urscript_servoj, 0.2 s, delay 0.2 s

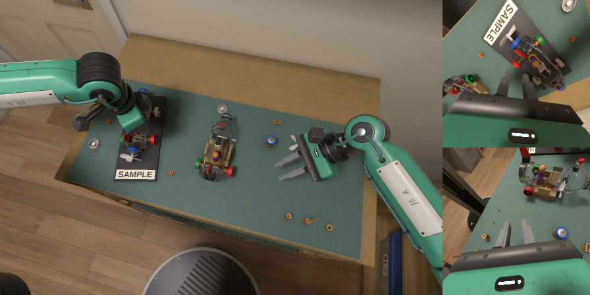R joints 67 18 -77 78 -68 83 96, 532 51 99, -53 47 -71, 65 76 1, 24. L joints 84 85 -95 127 -99 78 19, 418 413 125, 5 -2 -100, 40 92 0, 26. Torso joints 702. Base. Camera 306 61 700, 29 24 -93, 58 -82 -3
servoj([1.1639, 0.3089, -1.3482, 1.3684, -1.1897, 1.4569, 1.6767]) # right
rq_move(200) # right
servoj([1.4605, 1.4900, -1.6602, 2.2209, -1.7207, 1.3685, 0.3327]) # left
rq_move(195) # left
set_torso([0.702])
set_base([0.000, 0.000, 0.0000])

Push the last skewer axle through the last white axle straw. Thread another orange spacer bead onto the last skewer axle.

servoj([1.2267, 0.3990, -1.3610, 1.4300, -1.1212, 1.7533, 1.4170]) # right
servoj([1.4715, 1.4395, -1.6277, 1.9825, -1.5273, 1.6558, 0.4951]) # left
set_base([0.000, 0.000, -0.0002])
